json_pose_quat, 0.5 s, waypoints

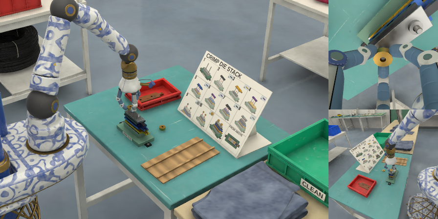R 453 32 123, 1 1 -100, -96 -29 -1, 22, tips 0 -19 146, 16 9 146, -18 11 146. Base. Camera -521 -1468 1279, 51 66 -55, 80 -60 1
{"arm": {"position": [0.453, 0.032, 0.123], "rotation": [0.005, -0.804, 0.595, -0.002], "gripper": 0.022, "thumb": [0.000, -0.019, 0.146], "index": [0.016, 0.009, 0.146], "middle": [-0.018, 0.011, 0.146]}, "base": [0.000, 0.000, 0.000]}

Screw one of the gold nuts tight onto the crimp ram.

{"arm": {"position": [0.453, 0.033, 0.124], "rotation": [0.005, -0.895, 0.446, -0.003], "gripper": 0.024, "thumb": [0.000, -0.020, 0.146], "index": [0.017, 0.009, 0.146], "middle": [-0.019, 0.011, 0.146]}}
